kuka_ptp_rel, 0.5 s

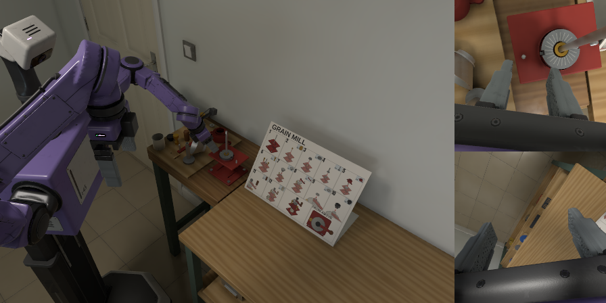R joints 170 39 55 86 38 -162 114, 354 -233 601, 0 0 -100, 0 100 0, 94. L joints 93 85 74 128 30 88 54, 460 373 143, 39 23 -89, 50 -87 -1, 46. Torso joints 843. Base. Camera 606 -742 1085, -6 75 -66, 100 7 -1

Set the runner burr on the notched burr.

R: PTP_REL {A1 0.04, A2 -0.14, A3 -0.15, A4 -0.22, A5 0.19, A6 -0.15, A7 -0.04}
L: PTP_REL {A1 -0.98, A2 22.97, A3 2.76, A4 10.73, A5 9.19, A6 -0.37, A7 -21.54}
L: GRIP(39.6)
